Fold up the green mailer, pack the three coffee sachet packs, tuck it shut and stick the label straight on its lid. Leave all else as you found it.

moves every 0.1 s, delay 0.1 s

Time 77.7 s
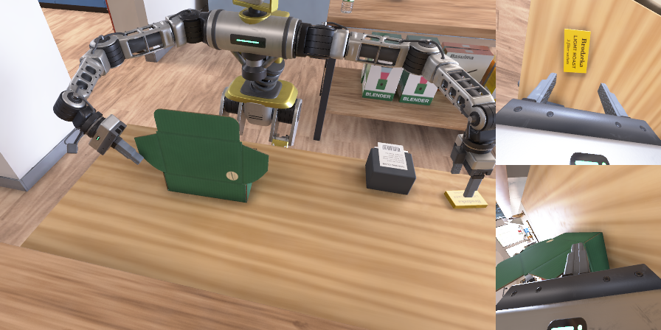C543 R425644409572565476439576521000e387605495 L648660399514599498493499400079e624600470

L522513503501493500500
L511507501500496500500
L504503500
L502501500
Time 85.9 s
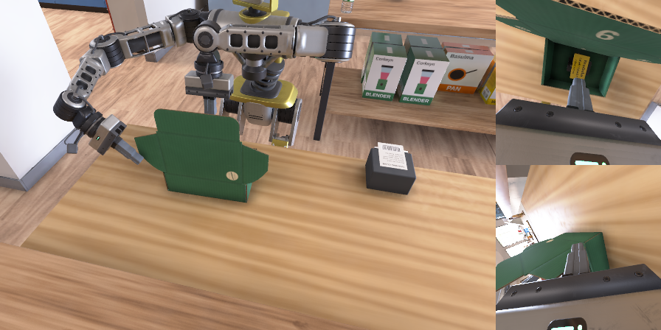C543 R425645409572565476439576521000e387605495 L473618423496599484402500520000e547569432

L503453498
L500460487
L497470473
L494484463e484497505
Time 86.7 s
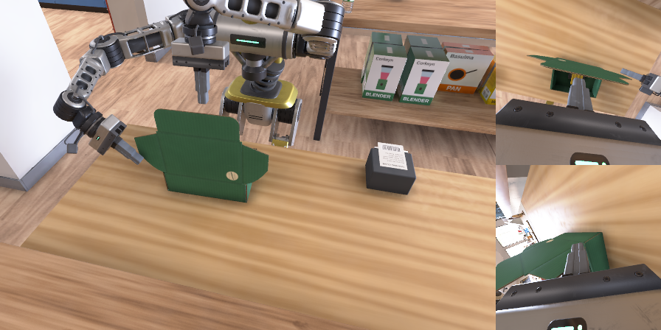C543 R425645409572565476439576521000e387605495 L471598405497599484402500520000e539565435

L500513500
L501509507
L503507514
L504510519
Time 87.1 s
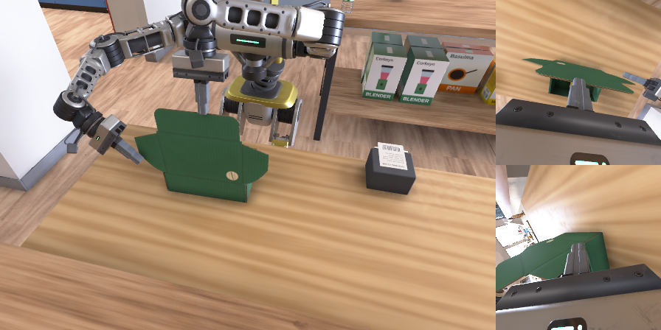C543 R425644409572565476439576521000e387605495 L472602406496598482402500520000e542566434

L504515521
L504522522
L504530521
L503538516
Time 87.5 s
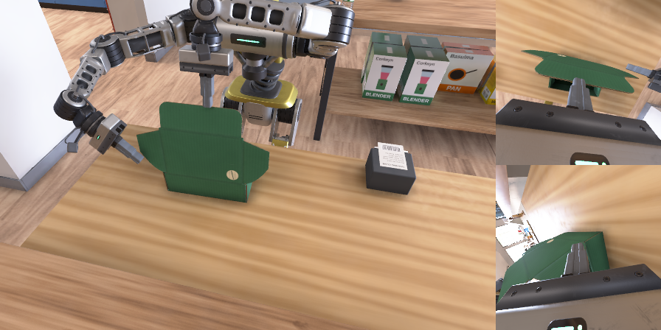C543 R425644410572565476439576520000e387605495 L474606416496598482402499520000e547566433

L502536513
L501534509
L500535503
L499533496
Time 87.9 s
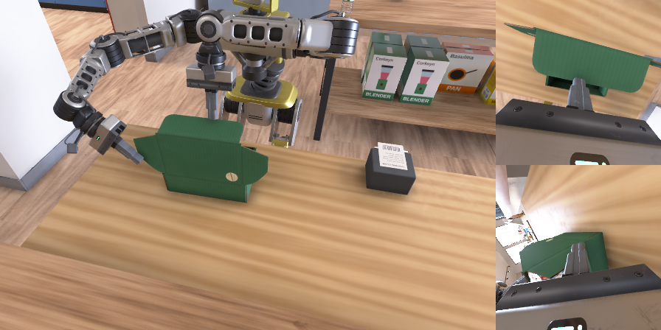C543 R425644409572565476439576521000e387605495 L475622420496598483402500520000e549572430

L499527496501500500510
L503516516502500500507e503502499
L506508538504500499540
L505514546506500499540
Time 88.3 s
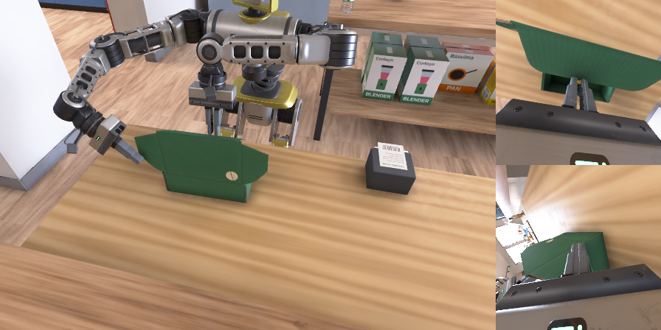C543 R425644409572565476439576521000e387605495 L476630427497599486402500520021e549574429

L501527542508500499540
L497539530509500498540
L494544520508500498540
L495543511505500499525
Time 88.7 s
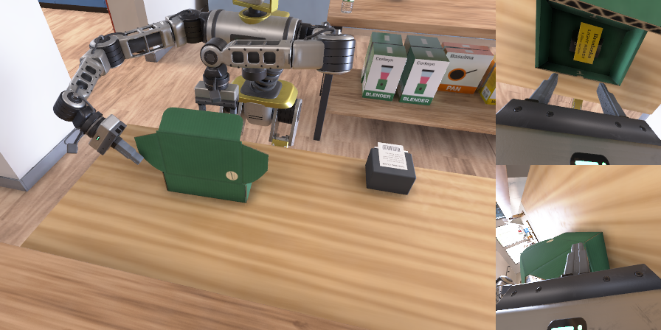C543 R425644409572565476439576521000e387605495 L475646441500600498402500520101e545582427

L497538505503500500500
L498529502
L499520501
L500510500
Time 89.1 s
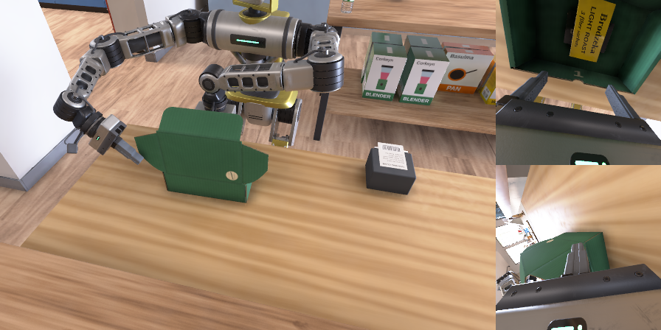C543 R425644409572565476439576521000e387605495 L474658443500600500402500520110e543589426

hold
hold
R503501507
R507500514500501500500
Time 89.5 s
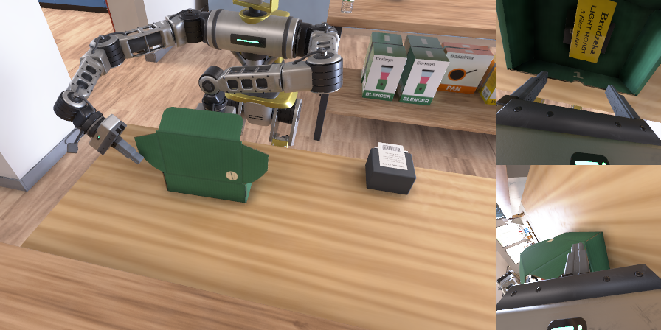C543 R425644410572565476439576521000e386605496 L474658443500600500402500520110e543589426

R509500518
R512501517
R516501514
R520501512
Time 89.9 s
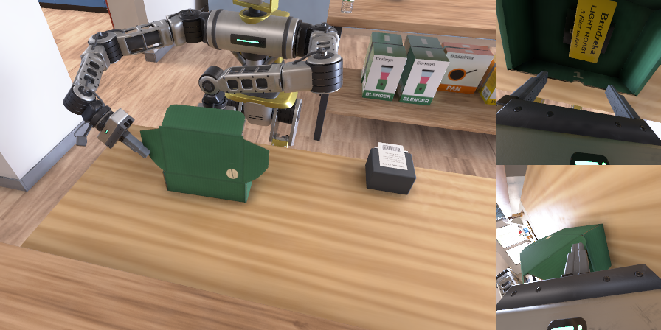C543 R431644418572565474439576521000e382605503 L474658443500600500402500520110e543589426

R522501512
R523501512
R524501509
R523501505
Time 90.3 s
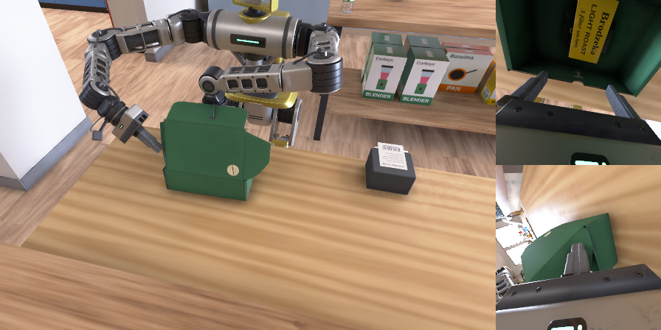C543 R439644422572565474439576521000e381605506 L474658443500600500402500520110e543589426

R519501500
R514500497
R494500499
R473500506500499500500e495497511
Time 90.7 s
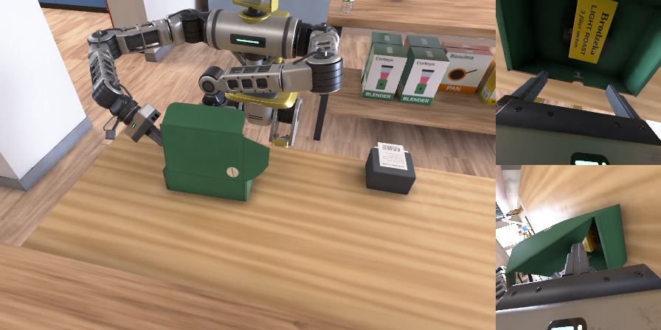C543 R444644422572565475439576521000e382605505 L474658443500600500402500520109e543589426

R465500515501499503500
R471499522502499506510 L501505500
R487501528503498511507 L506489499
R503504531504498516524 L514472496500500501489e518482501
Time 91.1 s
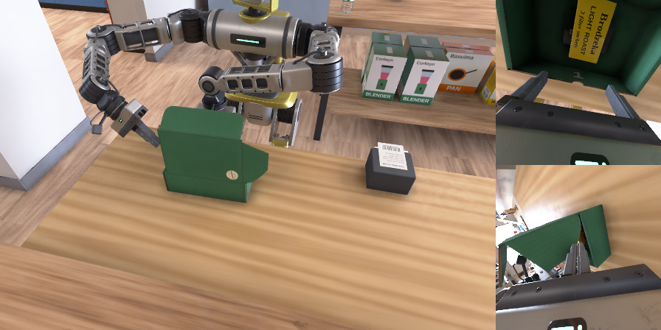C543 R432645432566572478431569522005e378602514 L475656443500600500402500520109e544588426

R514504531505498518500 L525469489500500504500
R519505529505498518540 L533478483501499507481
R526506520505497517529 L537489478502499511500
R532506513505497517531 L538496477502499514480
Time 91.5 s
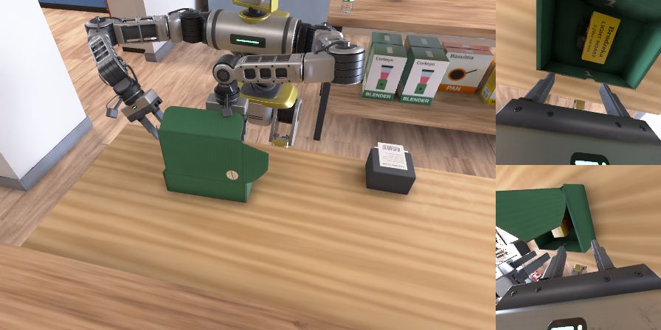C543 R438646443547587484417550524064e379597513 L486646437492600501402492519079e565585427

R535506508505497518500e517483459 L539499476502498515500
R535506506505498518519e523481454 L539499476502498515480
R536506503505498517500e530482451 L539499476502498515500
R536505500505498517500e537484450 L539499476502498514480
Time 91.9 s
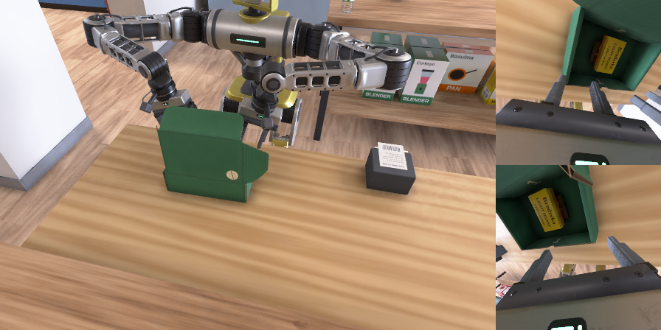C543 R454649446523597493406524523110e388589493 L503645426469595504406469516039e594592436

R537504496504498516500e547484450 L539499475502498514500
R536505494504498514500 L536499473502498515481
R531511494503499508500 L525499465502498515500
R524519496 L511499457502498515500
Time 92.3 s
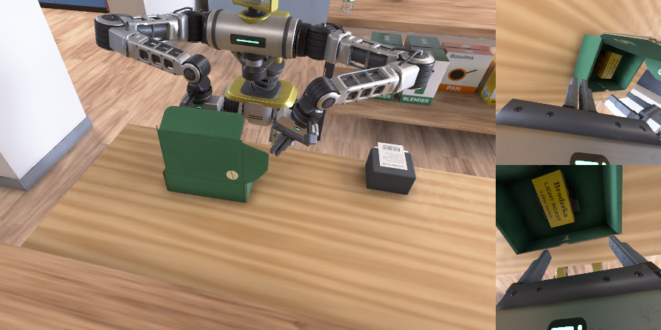C543 R470651444500600500402500521110e407585475 L519645415448586506415448512000e610598448

R513521497 L500500453502498516500
R504518499 L494500453502498516500
R501511500 L485500460502498514500e481507482
L476500471501499512500
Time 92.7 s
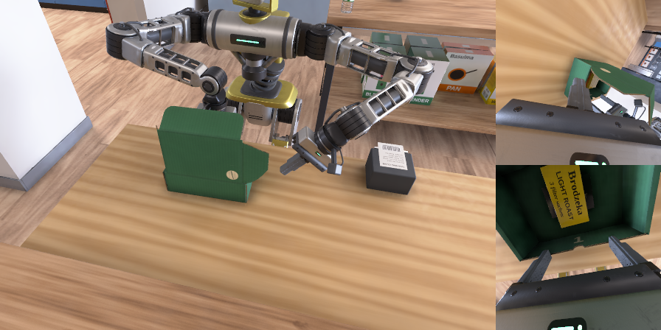C543 R474658443500600500402500521109e410588472 L518644395429571507430429507000e604602443

L470501489500499507500
L471501506
L481500516
L493500520500500500500
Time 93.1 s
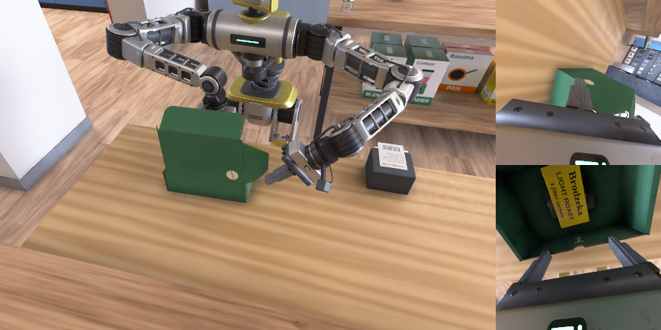C543 R474658443500600500402500521109e410588472 L506645392424564507436423506000e600604439

R500508501 L498500521
L495500521
L491501520
L487501519
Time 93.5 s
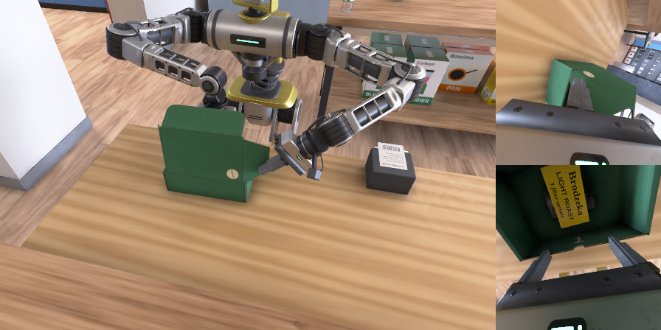C543 R474658443500600500402500521109e410588472 L504644402423564506436423506000e603603442

L484501519
L482501520
L482501519e494496495
L481501515e492494493
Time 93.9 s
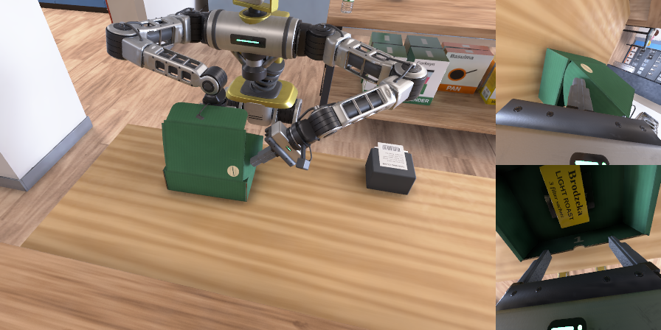C543 R475658443500600501402500521109e410588472 L498644409423564505436423505000e602602441

L482501508e490498492
L486502503e491501493
R500508500500499500500 L506501497
L527500495
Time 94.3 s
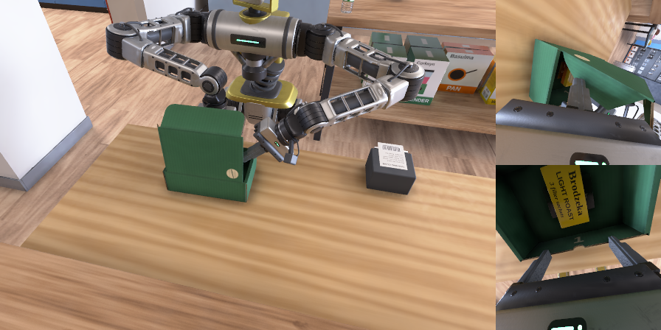C543 R474658443500600500402500521109e410588472 L494644411424564506436423505000e601602440

L533499493
R498505502 L528497492
R490490503 L519491488
R479474504500499500474 L511486485
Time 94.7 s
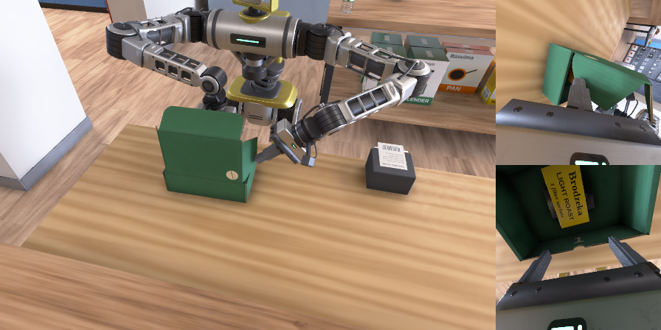C543 R474657443500600500402500521110e409587473 L506643408423564507436423506000e607602445

R468470502498500495500 L502481484
R461478500497501489460 L496479484
R457487498497502485465 L491480485
R457491498497502484460e460511549 L489482488
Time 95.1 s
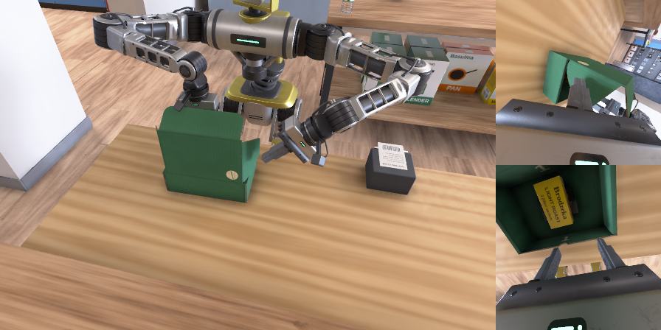C543 R457646444514599496404514522048e392587489 L506634401424564507436423506000e604600442

R457492498496502484464 L488486494e489493492
R457492497495502484481 L488491500e492493494
R457492496496502484500 L492496501
R459491492496503484500
